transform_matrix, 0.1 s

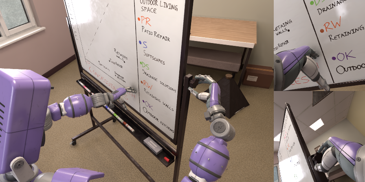R 541 -499 1365, 64 76 -7, 65 -49 58, 36, tips 11 20 124, 22 72 125, 4 71 125, -12 68 122. L 731 -151 1075, 38 -46 -80, -79 28 -54, 96, tips 15 12 123, 21 -105 124, 4 -106 125, -13 -107 122. Camera -179 -448 1839, 78 21 -59, 23 -97 -4
right matrix: -0.409 0.646 0.645 0.541 0.422 -0.493 0.761 -0.499 0.809 0.583 -0.071 1.365; gripper: 0.036; thumb: 0.011 0.020 0.124; index: 0.022 0.072 0.125; middle: 0.004 0.071 0.125; ring: -0.012 0.068 0.122
left matrix: -0.475 -0.794 0.380 0.731 -0.841 0.282 -0.463 -0.151 0.260 -0.539 -0.801 1.075; gripper: 0.096; thumb: 0.015 0.012 0.123; index: 0.021 -0.105 0.124; middle: 0.004 -0.106 0.125; ring: -0.013 -0.107 0.122

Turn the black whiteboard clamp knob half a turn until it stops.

right matrix: -0.181 0.766 0.617 0.541 0.158 -0.596 0.787 -0.501 0.971 0.240 -0.014 1.366; gripper: 0.021; thumb: 0.023 0.066 0.105; index: 0.020 0.049 0.118; middle: 0.005 0.057 0.120
left matrix: -0.475 -0.794 0.379 0.731 -0.841 0.282 -0.462 -0.152 0.260 -0.538 -0.802 1.074; index: 0.021 -0.107 0.124
